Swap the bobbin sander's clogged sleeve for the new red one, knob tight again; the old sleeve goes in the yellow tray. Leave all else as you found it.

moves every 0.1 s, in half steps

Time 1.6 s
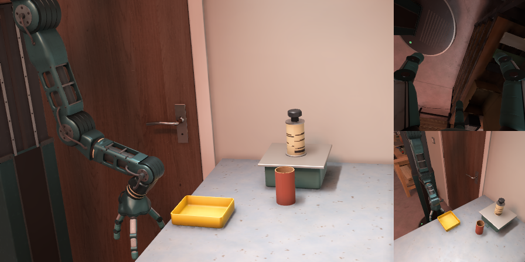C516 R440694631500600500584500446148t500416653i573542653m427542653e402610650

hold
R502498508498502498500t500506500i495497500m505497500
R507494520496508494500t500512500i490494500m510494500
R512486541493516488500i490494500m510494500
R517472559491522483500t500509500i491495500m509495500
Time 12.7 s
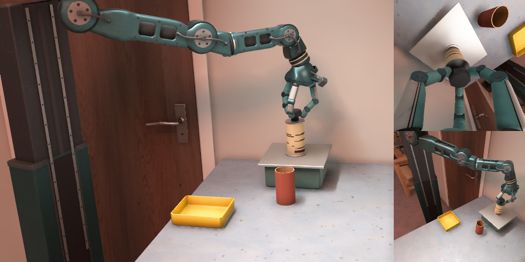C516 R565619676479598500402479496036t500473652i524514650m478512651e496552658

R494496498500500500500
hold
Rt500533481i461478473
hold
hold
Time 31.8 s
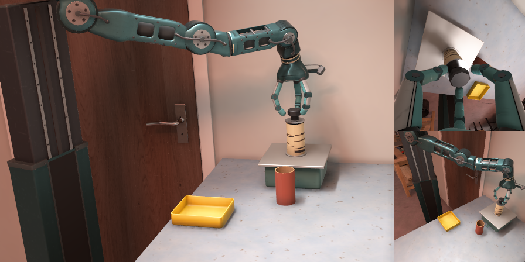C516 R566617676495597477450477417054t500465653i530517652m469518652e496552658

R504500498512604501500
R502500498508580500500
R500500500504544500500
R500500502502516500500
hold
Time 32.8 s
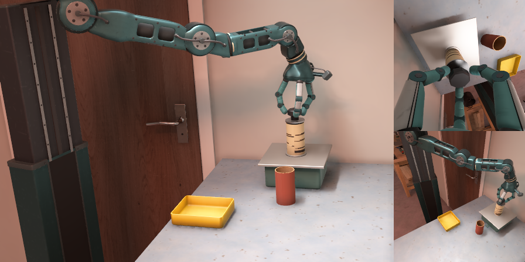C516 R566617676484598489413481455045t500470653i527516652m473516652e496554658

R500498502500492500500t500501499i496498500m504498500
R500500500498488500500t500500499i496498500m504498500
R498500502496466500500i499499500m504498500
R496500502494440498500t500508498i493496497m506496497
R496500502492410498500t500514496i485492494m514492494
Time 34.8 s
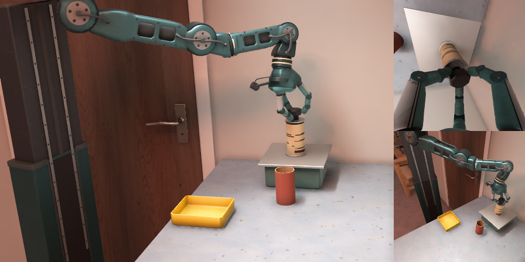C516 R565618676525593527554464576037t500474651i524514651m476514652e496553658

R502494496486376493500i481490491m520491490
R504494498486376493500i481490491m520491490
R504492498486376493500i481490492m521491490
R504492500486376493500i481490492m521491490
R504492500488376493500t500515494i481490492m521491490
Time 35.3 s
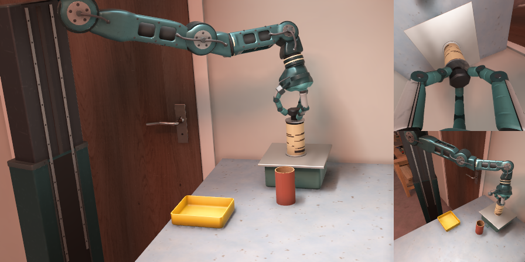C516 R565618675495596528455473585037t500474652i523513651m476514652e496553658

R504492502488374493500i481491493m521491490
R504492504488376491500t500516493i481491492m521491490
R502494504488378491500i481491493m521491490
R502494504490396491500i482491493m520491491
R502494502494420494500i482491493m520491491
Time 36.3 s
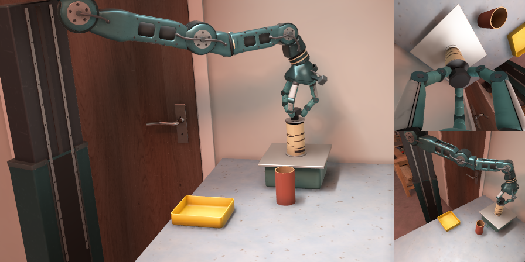C516 R566618676480598500402480496038t500473653i523513651m477514651e496553658

Ri482491493m520492492
Rt500514494i486493495m515494494
R502494500502502496500t500505499i495498499m505498499
R502494500502506496500t500499500i501500500m499500500
R502494500502510496500t500499500
R500496500504518498500t500498499i501501499m499500499
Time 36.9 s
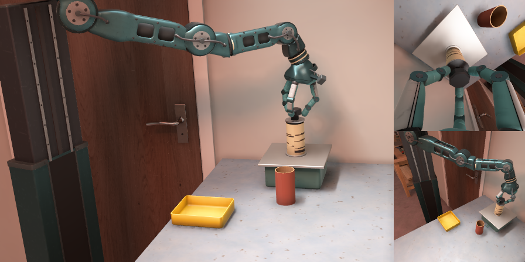C516 R566617675481598502402481500042t500470653i525514651m474515652e496554658

R500498498506536500500t500498499i502501499m499500499
R500500498506560502500t500494499i505503500m496502499
R498500498508588502500i505503501m495503500
R498500498510610503500t500497500m495503501
R496502496512620505500i502501501m498501501
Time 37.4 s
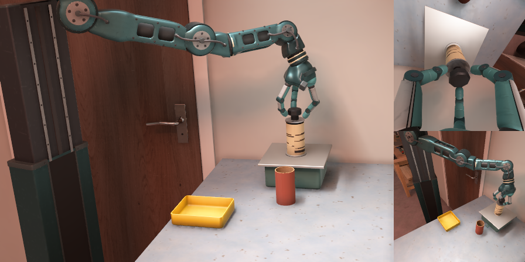C516 R566617675487597521425477562054t500465652i530517651m469518652e496554658

R496500496512624505500m500500501
R494500498512624503500
R494500500510624503500
R494500502510624505500
R494500502512624505500
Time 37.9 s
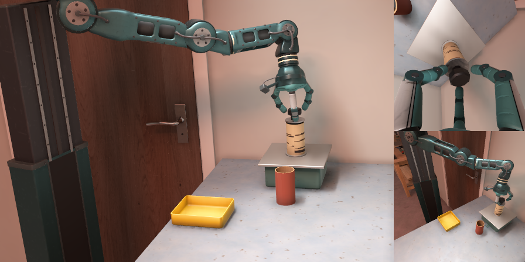C516 R565617675515594530521467592054t500465652i530518652m469518652e496551658

R494500502512624503500
R494500502512624503500
R496500502512624505500
R496500502512618505500
R498498502508602502500
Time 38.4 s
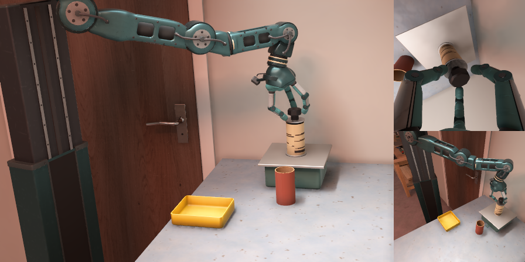C516 R565617676536593510590463523054t500465652i530518652m469518652e496553658

R498500502506578502500
R500500502504544502500
hold
hold
R500500498500500500500
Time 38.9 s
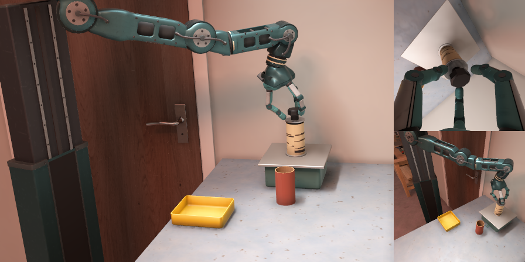C516 R565617676537593501593463497054t500465652i530518652m469518652e496552658

hold
hold
R500498500500498498500t500503500i499499501m502499500
R500498500500496498500t500505500i497498501m504498500
R500500498500494500500
R502500498500494500500t500505500i495497500m504498500
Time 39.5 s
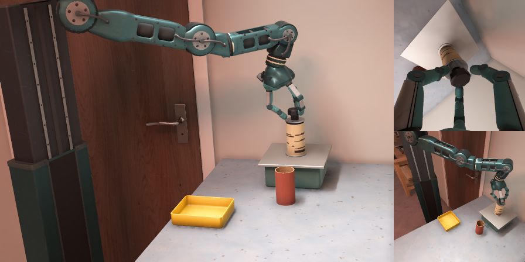C516 R565617676537593502593463499047t500469652i528516653m472516652e496553658

R500500498500492500500t500505500i495497500m504498500
R498500500498486500500t500505500i495497500m504498500
R500500498496460500500t500499500i499500500m501499500
R502500496492432498500t500505498i491495496m507496497
R502498496490406495500t500511495i484491492m515491493
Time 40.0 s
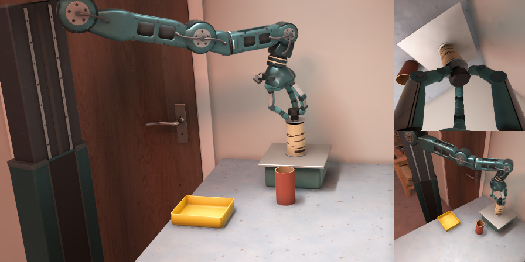C516 R565617675536593510589462526041t500472653i525515653m475515652e496552658

R500498496486390497500t500513495
R502496498478384497500t500513495i483490492m515491493
R502494500472384496500t500514495i482490492m517490492
R502494500464386498500t500516494i481489491m519489491
R502494502458386502500
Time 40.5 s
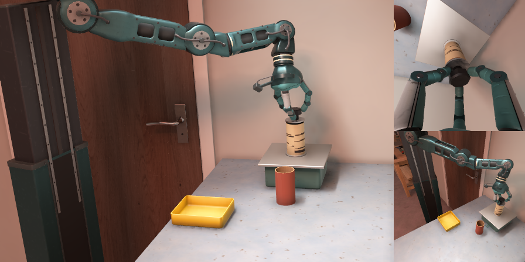C516 R565617676520596521524474594038t500473653i523513651m476514652e495554661

R502494504454386503500t500517493i482489493
R502494504456386506500t500518492i483490493
R502498504462392504500
R500500504470400502500
R498498502482400501500i481489492m518489492
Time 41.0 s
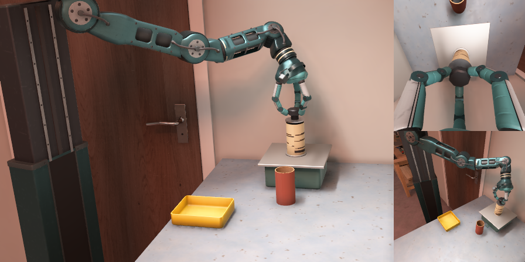C516 R566616676505600499435505576038t500473653i524514651m477513651e489562666

R498494500494392504500
R498492498500392508500i481488491m516489493
R500488498502400508500
R500488498502428506500
R500492498502464504500i481488491m517489492
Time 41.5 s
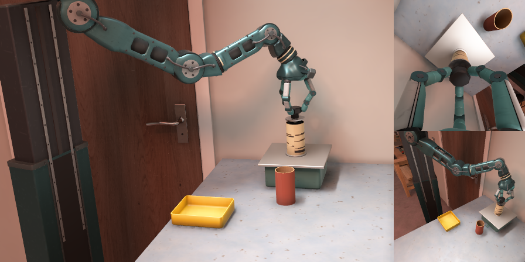C516 R566615676501600499400501501038t500473652i524514652m477514651e486573658

Ri481488491m517488492
R500500498500498500500i481487491m517488492
R500500498t500514494i484489493m514490494
Rt500512495i487491494m511492495
R500488498500502500500t500514494i484489493m514490494
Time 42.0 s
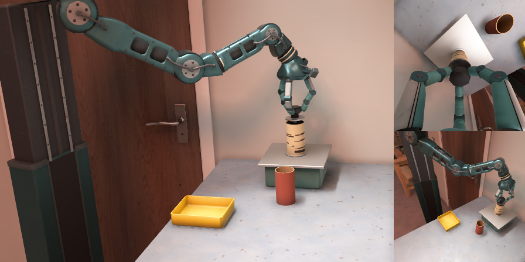C516 R566615676500600500400500496038t500473652i524514652m476514651e486573658

R500470498500504500500t500516493i482488491m516489492
R492458502t500517493i481487491m517488492
R475458509t500514494i484489493m514490494
R453474521t500516493i482488491m516489492
R428494532500498502500t500517493i481487491m517488492
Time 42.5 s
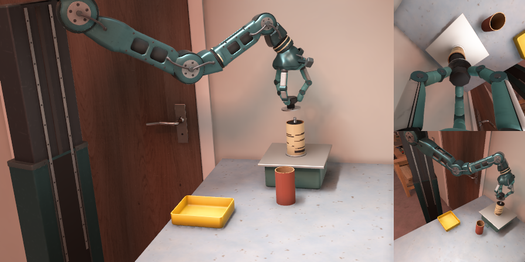C516 R561607678500600500400500497038t500473652i524514652m476514651e485574659

R410520537i481487491m517488492
R406540539i481487491m517488492
R410558537i481487491m517488492
R418568535i481487491m517488492
R424576532i481487491m517488492
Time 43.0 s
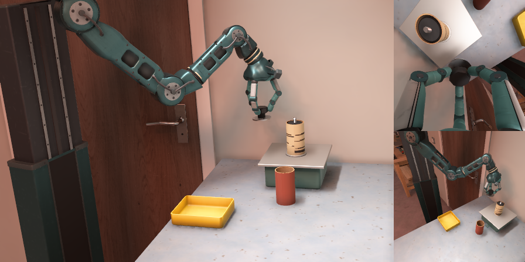C516 R539618687500600500400500497038t500473652i524514652m477514651e468591662

R430582530500498500500i481487491m517488492
R439590525i481487491m517488492
R449596521i481487491m517488492
R459600516i482486491m517488492
R469604514i482486491m517488492
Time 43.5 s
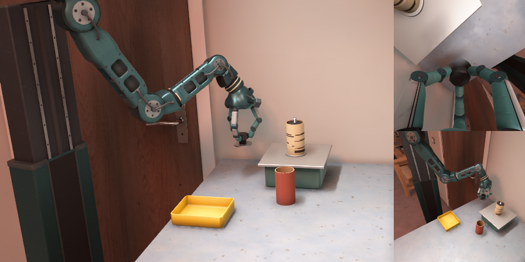C516 R524641694500600500400500496038t500473652i524514652m477514651e452601660

R479600509i482486491m517488492
R488588505i482486490m517488492
R494568502i482486490m517488492
R498550500i482486490m516488492
R500530498i482486491m516488492
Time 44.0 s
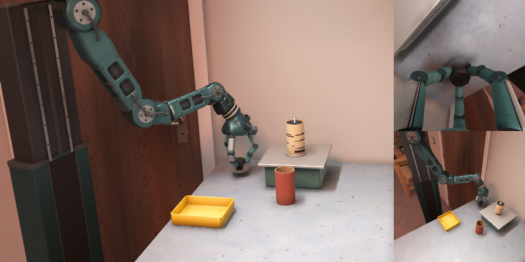C516 R521662695500600500400500496038t500473652i524514652m476514651e448604659

Ri482486491m516488492
Ri482486491m516488492
R500498500i482486491m516488492
Rt500517492i482486491m516488492
R500502500i482486491m516488492
R500504500i482486491m516488492
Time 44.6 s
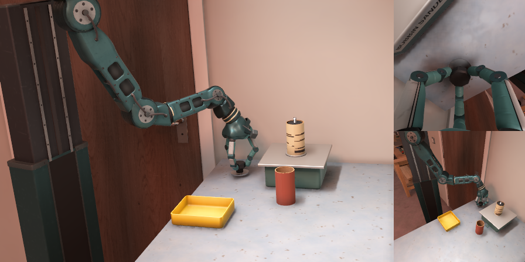C516 R521664695500600500400500496038t500473652i524514652m476514651e448604659

R500508500i482486491m516488492
R500508500i482486491m516488492
R500508500i482486491m516488492
R500510500i482486491m516488493
R498510500t500517493i482485491m516488493
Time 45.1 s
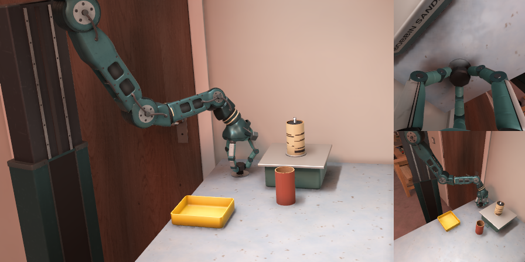C516 R521665695500600500400500496038t500473652i524514652m477513651e448603659

R500498500i482485491m515488493
Ri482485491m515488493
Ri482485491m516488493
R498502500i482485491m516488493
Ri482485491m516488493
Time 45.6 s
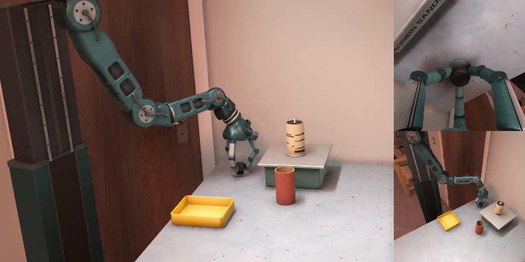C516 R521665695500600500400500496038t500473652i524514652m477513651e448603659

Ri482485491m516488493
Rt500513495i486488494m512491495
R500502500500502500500t500504498i495496498m504497498
R500502500500504500500t500499500i501500500m499500500
R500502500500506500500t500499500
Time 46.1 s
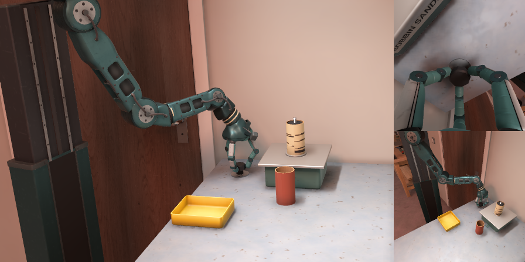C516 R521665695500600500400500497040t500472652i525514653m476514651e448603659

R500500500498506500500t500499500i501501500m498501500
R500500500498506500500t500498500i502501500m498501500
R500496500t500494500i505503500m495503500
R500476500500498500500t500488500i510506500m490506501
R500450500500492500500t500488500m490506501
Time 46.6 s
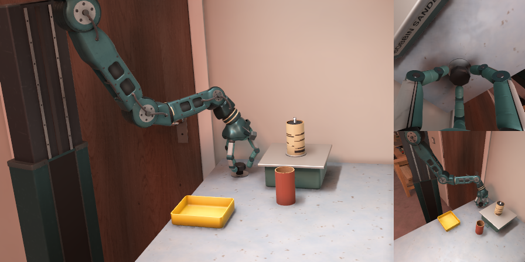C516 R521664695499600499400499500052t500465652i530517653m471517652e449603659

R504420498i507504500
R508402496500500500500
R518392493
R527392489500504500500
R541398482
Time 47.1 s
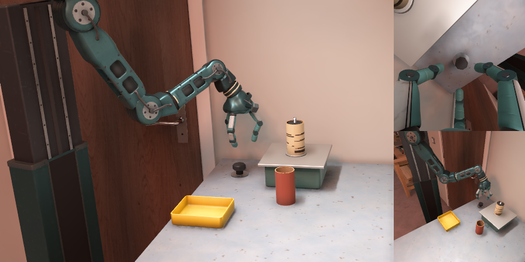C516 R524639694500600500400500499068t500457652i537521653m464521652e453601660

R553404479500504502500
R566412472
R574420468500504500500
R582434465
R588444463500504500500
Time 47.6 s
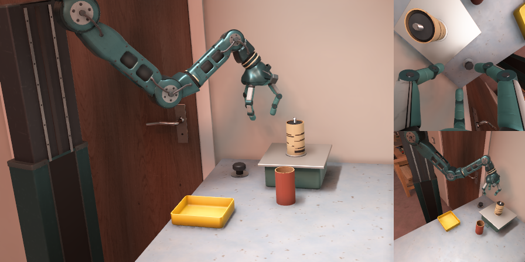C516 R541618686500600500400500502068t500457652i537521653m464521652e470589662

R594458461
R596472459
R584496465500502498500
R568520470500504498500
R541548482500504498500
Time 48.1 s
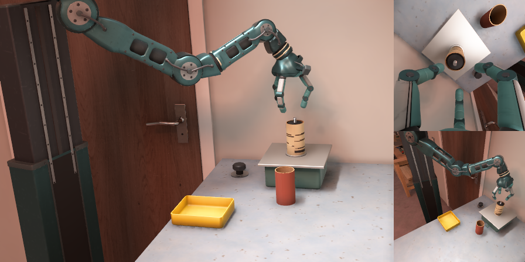C516 R563613677499600500400499505069t500457652i537521653m464521652e485573659

R516566495500504498500
R502578500
R498578502500504498500
R500566500
R500550500
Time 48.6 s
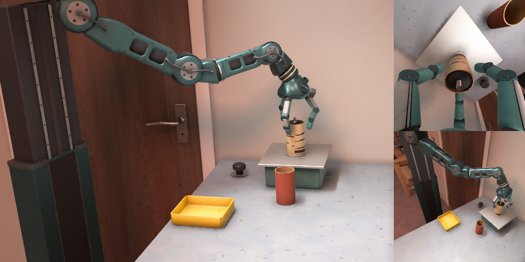C516 R565631676499600500400499508069t500457652i537521653m464521652e485574658

R500528500500502500500
hold
hold
hold
Rt500502500i497498500m502499500
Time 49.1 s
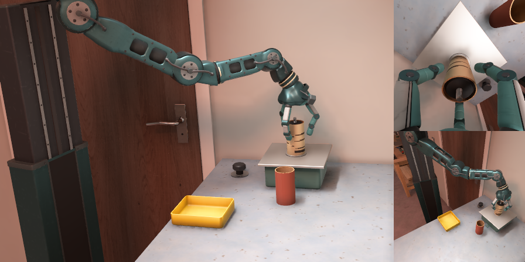C516 R565634676499600500400499509069t500457652i537521653m464521652e485574659

Rt500504500i495497500m504498500
Rt500504500
Rt500504500i495497500m504498500
Rt500504500i495497500m504498500
Rt500504500i495497500m504498500
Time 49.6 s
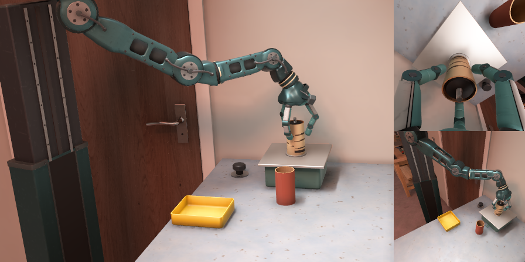C516 R565634676499600500400499509057t500462652i531518653m468518652e485574659

Rt500504500i495497500m504498500
Rt500504500i500500499m504498500
Rt500502499i495497498m503498499
Rt500509497i487492495m512493496
Rt500515495i478487491m520489492
Rt500517494i476486489m522487490
R500496500i477487490
R500484500
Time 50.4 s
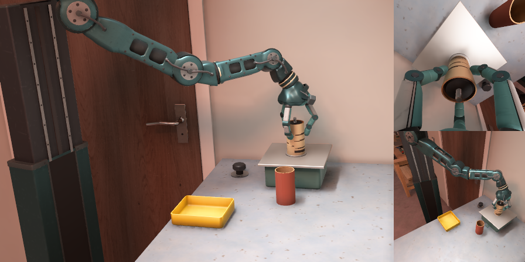C516 R565635676499600500400499509049t500466652i528516652m472516652e485574659

R500466500m521488491
R502442500500500498500
R500422500
R500414500
R500406500
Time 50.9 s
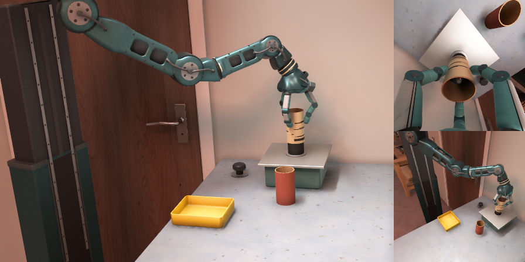C516 R565623676500600500400500509049t500466652i528516652m472516652e485574659

R500408500
R500412500
R500420500
R500428500
R494462500
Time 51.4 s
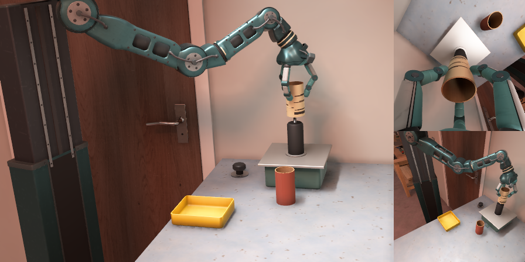C516 R566602676500600500400500509049t500467652i528516652m472516652e489568660

R498496500
hold
hold
hold
hold
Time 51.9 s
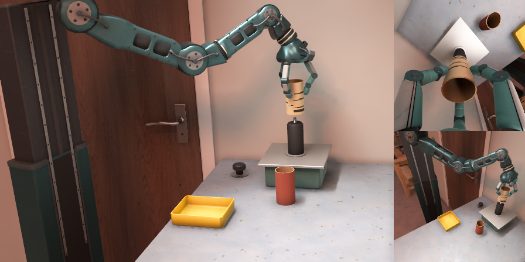C516 R566602676500600500400500509049t500467652i528516652m472516652e489567660

R496500498
hold
hold
hold
R483494487500504500500
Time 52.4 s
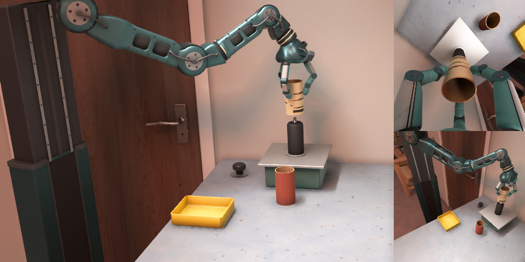C516 R565602676500600500400500509049t500467652i528516652m472516652e489568660

R463490474500508500500
R440496455500512500500
R425506442500512500500
R414516433500512500500
R412520431500512502500
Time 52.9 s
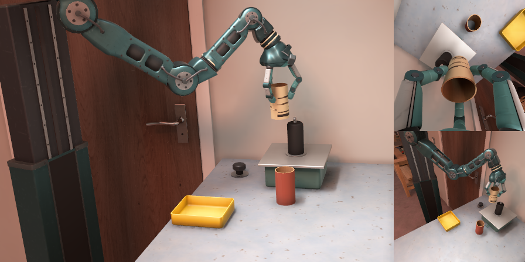C516 R550602665501600500402501518049t500467652i528516652m472516652e480582654

R412524431500512502500
R412526433498512502500
R412530433498512502500
R414532433500512502500
R414536433500512502500
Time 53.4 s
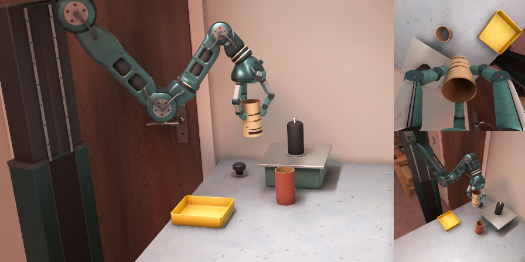C516 R528609648501600500404501528049t500467652i528516652m472516652e463598645

R415538435500510502500
R415542435500510502500
R417546437500512502500
R419550439498512502500
R423554442498512502500
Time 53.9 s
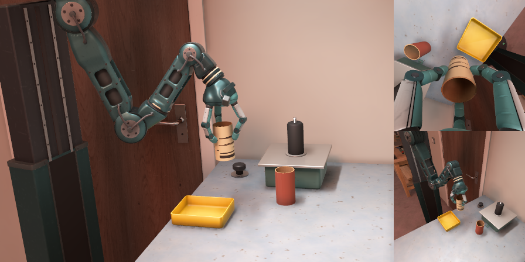C516 R506620631501600500407500538049t500467652i528516652m472516652e442608638

R427562444500512500500
R433570448500512500500
R444576457500512500500
R458576468498512502500
R475568483498512500500
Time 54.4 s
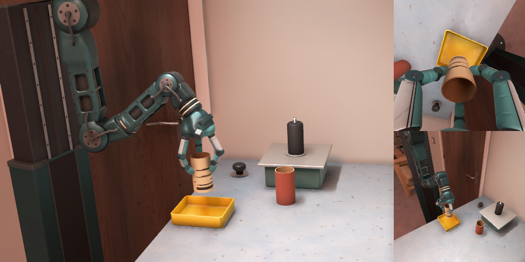C516 R490638620500600500412500547049t500467652i528516652m472516652e418612638

R490552493498510500500
R498530498
R502510500500502500500
hold
hold
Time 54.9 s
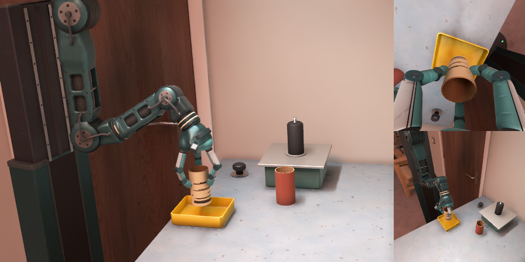C516 R489645619500600500414500552049t500467652i528516652m472516652e413612639

hold
hold
hold
R502500500
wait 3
R500516500
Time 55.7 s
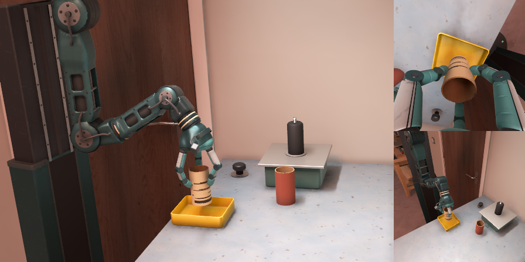C516 R489645619500600500414500552049t500467652i528516652m472516652e413612639

R500534500
R500544500
R500542500
R498532500t500516495m522488490
R498522500
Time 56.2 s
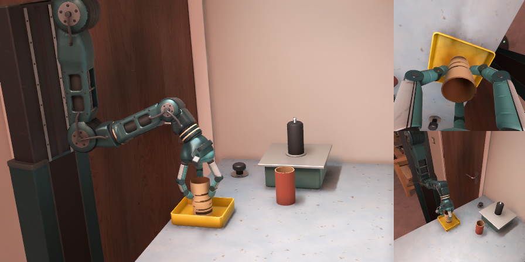C516 R489655619500600500414500552049t500467652i528516652m472516652e411612639

R500510500
R500504500
hold
R500502500
Rt500512496i483490494m517491493
R500502500500498500500t500504499i494497498m506497498
R500502500500496500500t500499500i501500500m499500500
R500502500500496500500t500499500
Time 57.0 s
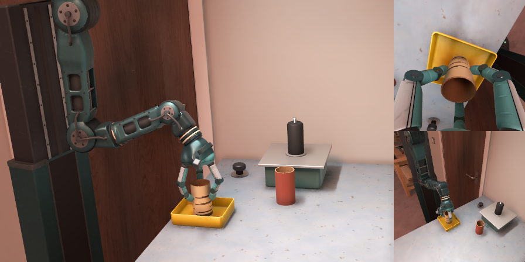C516 R489656619500600500414500550051t500465652i529517652m471517652e410612639

R500502500500496500500t500498500i501501500m499501500
R500502500500496500500t500498500i502501500m498501500
R500496500500496500500t500494500i506504500m495503500
R500476500500502500500t500493500i507504500m493504500
R500450500500508500500t500495500
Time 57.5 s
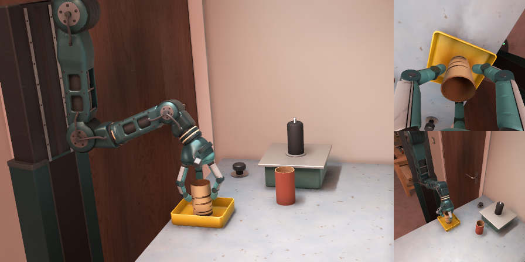C516 R489654619500600500413500549063t500459652i534520652m466520652e410612639

R502426500500508500500m497502500
R506414500
R528416508
R553424515
R579440520
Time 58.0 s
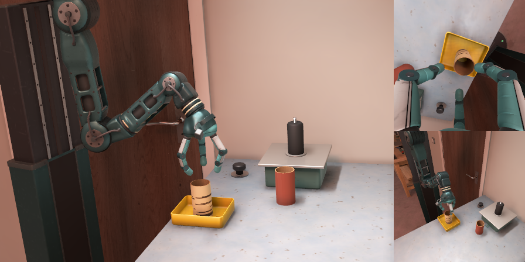C516 R494634620501600500414501552069t500457652i537521652m463521652e424612637

R597458525
R607474528
R608484530
R609494528
R609500528
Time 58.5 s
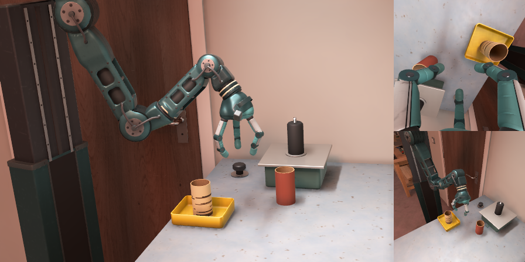C516 R521628627499600500414500552069t500457652i537521652m463521652e450605637

R609510528
R607518528
R595530525
R579536522
R553542515
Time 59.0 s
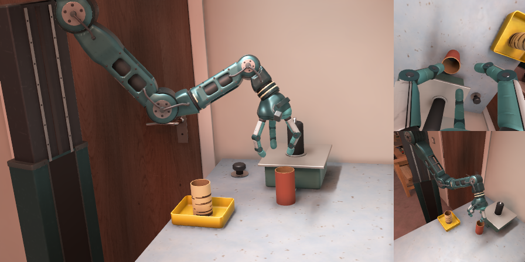C516 R546633633499600500414499552069t500457652i537521652m463521652e468595640

R528542508
R508530500
hold
hold
hold
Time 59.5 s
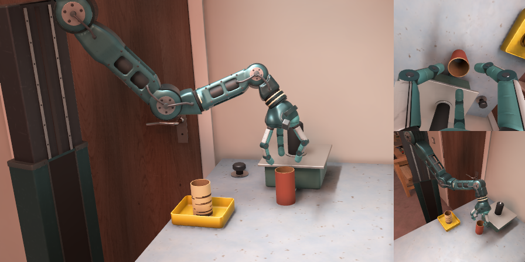C516 R550639634500600500414500552069t500457652i537521652m463521652e470594641

hold
hold
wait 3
R500526496
R500552492
R498570492
